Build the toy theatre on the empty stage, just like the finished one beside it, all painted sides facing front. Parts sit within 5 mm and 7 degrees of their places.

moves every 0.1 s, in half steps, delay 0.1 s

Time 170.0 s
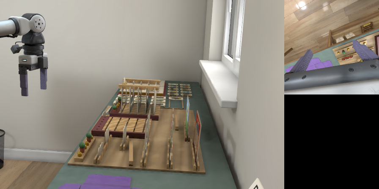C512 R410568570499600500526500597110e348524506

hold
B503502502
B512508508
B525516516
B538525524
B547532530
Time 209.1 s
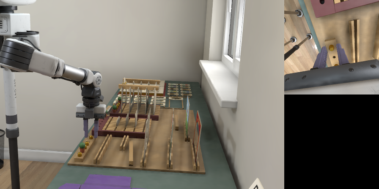C512 R453621609499600499600501493027e407532538

hold
hold
hold
R500500500500500500473
hold
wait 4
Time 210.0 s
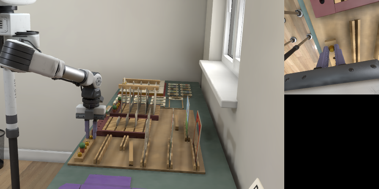C512 R453621609499600499600500493014e407533538

hold
hold
R500478500
R501456508
R502448532
R507458562
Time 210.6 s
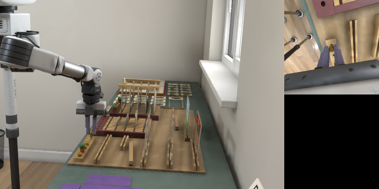C512 R453615611500600499600500493014e407529539

R509474594
R512488613
R511494624
R511496622502500502500
R513496621
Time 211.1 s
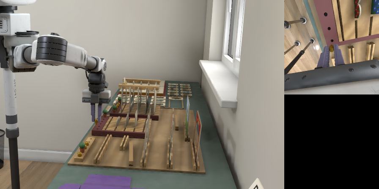C512 R456611641499600499600501493014e437529553

R513496621
R513494619
R509494610
R508496588
R507498562
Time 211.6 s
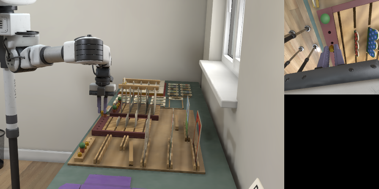C512 R459610665499600499600501493014e460531578

R504506532
R502512512
R500512500
hold
hold
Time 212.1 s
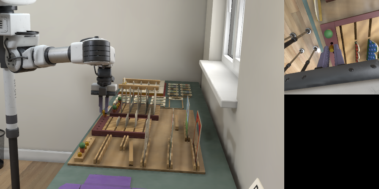C512 R459611670499600499600501493014e462532582

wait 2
R500512502
R503522504
R503522504
R500514500
R497510496
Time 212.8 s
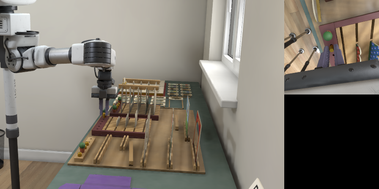C512 R460615670499600499600501493014e463534583

R497512494
R500516498
R500520500
R500516502
hold
